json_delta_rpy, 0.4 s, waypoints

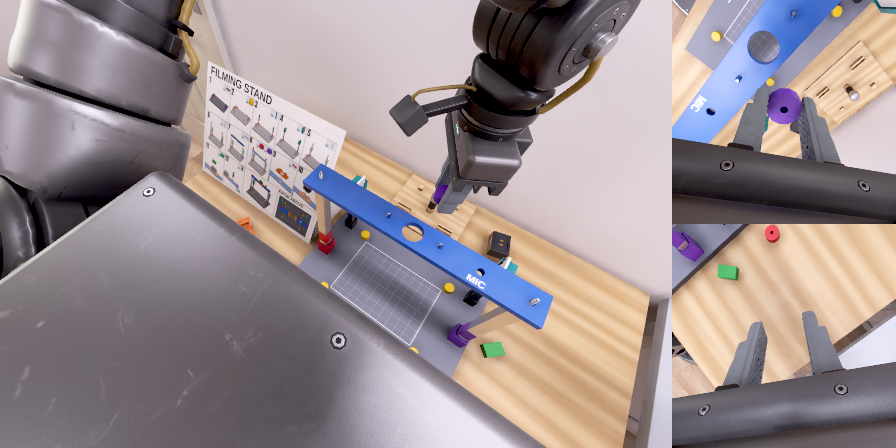R 401 -359 202, 22 43 -88, 89 -46 0, 34. L 377 56 329, 0 1 -100, 87 49 0, 28. Base. Camera 105 40 633, 41 30 -86, 59 -81 0

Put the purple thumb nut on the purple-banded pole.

{"right": {"position": {"x": -0.1, "y": -0.1, "z": -0.1}}, "left": {"position": {"x": -37.4, "y": -140.3, "z": 4.5}, "rotation": {"roll": -0.2, "pitch": 0.0, "yaw": -0.1}, "grip": 0.01}}
